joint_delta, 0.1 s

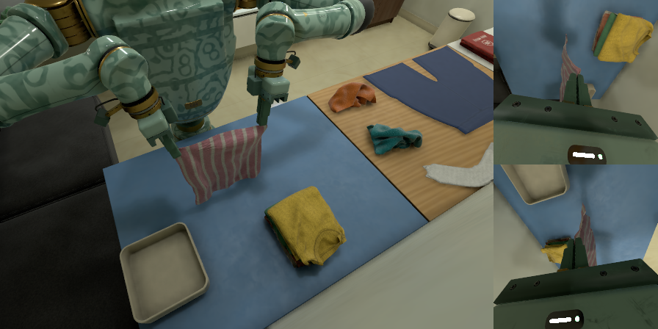R joints 94 43 -82 127 115 -103 27, 406 -118 298, 22 17 -96, -98 4 -22, 2. L joints 91 42 -78 127 116 -106 28, 402 114 295, 21 -17 -96, 98 2 21, 1. Torso joints 382. Base. Camera 777 -129 746, -49 27 -83, 45 89 2

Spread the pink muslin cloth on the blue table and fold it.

R488496493480531502477503 L488508496484534501471502 B500500500
